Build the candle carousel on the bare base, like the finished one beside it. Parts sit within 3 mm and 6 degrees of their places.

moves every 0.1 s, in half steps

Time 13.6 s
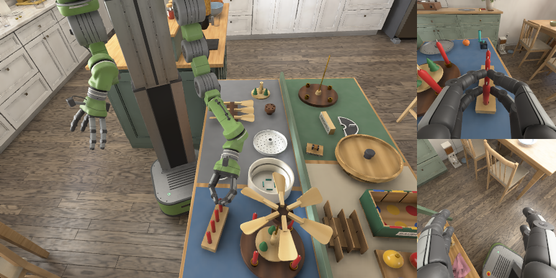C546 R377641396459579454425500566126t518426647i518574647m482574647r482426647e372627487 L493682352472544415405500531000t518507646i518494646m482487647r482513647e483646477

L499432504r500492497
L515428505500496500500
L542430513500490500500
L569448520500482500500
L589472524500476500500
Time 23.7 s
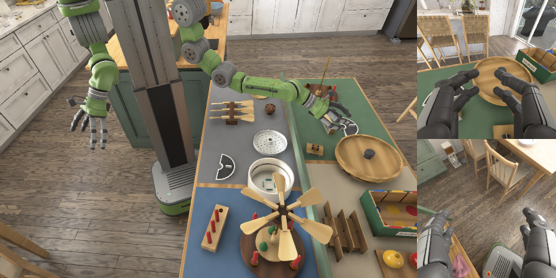C546 R377641396459579454425500566126t518426647i518574647m482574647r482426647e372627487 L623670428583540462458500409026t518521646i518479647m482479647r482521647e503643491

L437498418498526498500
L430500422498526498500
L425500426498524500500
L425498426498524500500
L427500426498526498500
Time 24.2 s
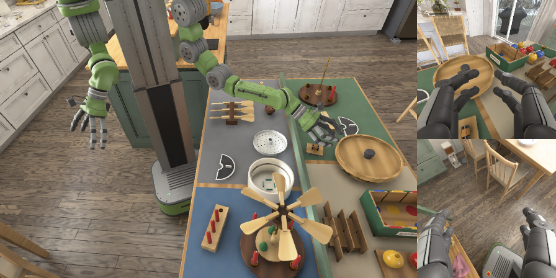C546 R377641396459579454425500567126t518426647i518574647m482574647r482426647e372627487 L604670406573539444439500421026t518521646i518479647m482479647r482521647e497644488

L427500426498526498500
L427500426498524500500
L427500426498524500500
L427500428498524500500
L425498428498524500500
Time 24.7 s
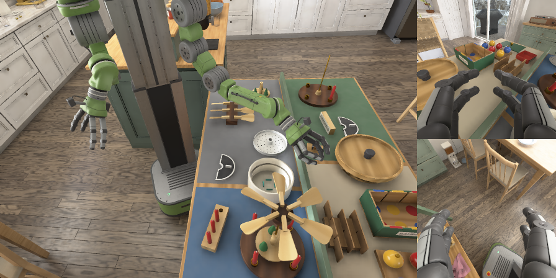C546 R377641396459579454425500566126t518426647i518574647m482574647r482426647e372627487 L584671384559537428422500437026t518521646i518479647m482479647r482521647e493645485

L425498428498526500500
L421500435498526500500
L414502442498526500500
L408500451498526500500
L404498460498524500500
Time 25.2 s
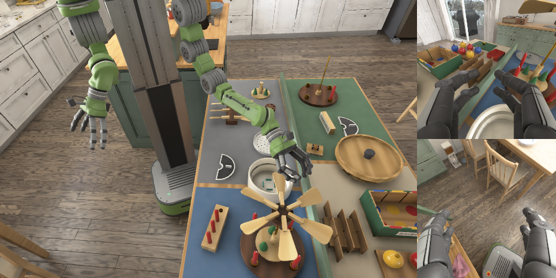C546 R377641396459579454425500566126t518426647i518574647m482574647r482426647e372627487 L561671366540536416410500457026t518521646i518479647m482479647r482521647e490645481

L400500467496524499500
L400500471496526499500
L400500471498526500500
L400500471498526500500
L400500471498524500500
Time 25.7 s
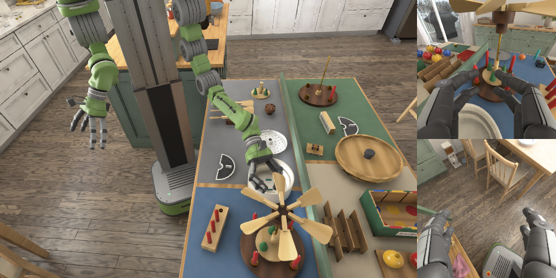C546 R377641396459579454425500566126t518426647i518574647m482574647r482426647e372627487 L533672356520534408402500479026t518521646i518479647m482479647r482521647e484647482

L400498469498524500500
L400500469498526502500
L400500471498526502500
L402500472498524500500
L408500473498524500500
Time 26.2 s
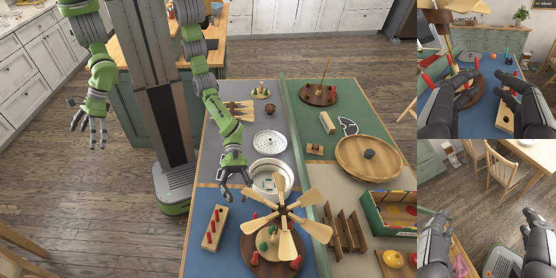C546 R377641396459579454425500566126t518426647i518574647m482574647r482426647e372627487 L505672347499532405400500501026t518521646i518479647m482479647r482521647e480648480

L423500478498520500500
L442498484498514500500
L463498490500510500500
L480498498500506502500
L492498500
